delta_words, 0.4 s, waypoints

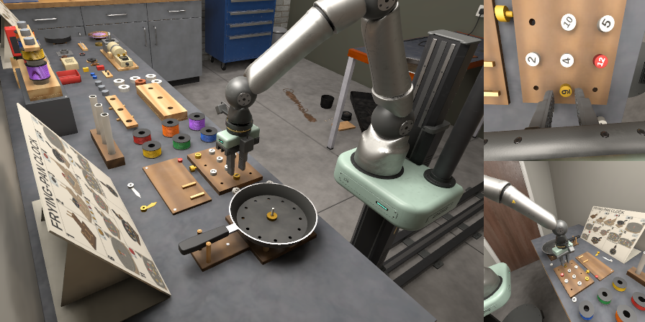R 18 550 753, 0 100 0, 77 0 64, 29. Camera 600, 3 57 82, 100 -6 0

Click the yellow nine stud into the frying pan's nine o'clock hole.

R right 2 down 22 tipaway 0
